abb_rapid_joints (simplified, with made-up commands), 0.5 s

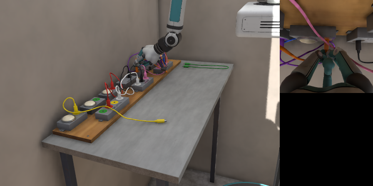R joints 18 63 108 -20 -45 -34, 682 -132 78, 81 0 -58, 46 61 64, 19, tips 0 22 111, -6 5 129, 6 6 144, 15 -17 84, -8 -4 144. Torso joints 884. Base. Camera 78 1074 473, 41 -83 -38, -91 -42 -5
MoveAbsJ [17.5,62.7,107.8,-19.9,-45.5,-33.7], v10, fine, tool0;
g_MoveTo 19.1;
Set_thumb [0.0,21.7,111.5];
Set_index [-6.3,4.6,128.8];
Set_middle [5.5,5.8,144.3];
Set_ring [15.4,-16.9,84.3];
Set_little [-7.7,-4.2,144.5];
Set_torso [883.8];
Set_base [0.0,0.0,0.0];

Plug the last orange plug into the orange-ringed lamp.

MoveAbsJ [17.6,64.5,107.0,-19.7,-46.2,-34.1], v20, fine, tool0;
g_MoveTo 21.9;
Set_thumb [0.0,27.7,100.6];
Set_index [-16.2,5.5,116.9];
Set_middle [-4.7,-6.6,133.9];
Set_ring [12.3,-16.6,93.0];
Set_little [6.9,3.0,134.3];
Set_base [-0.1,0.0,0.0];
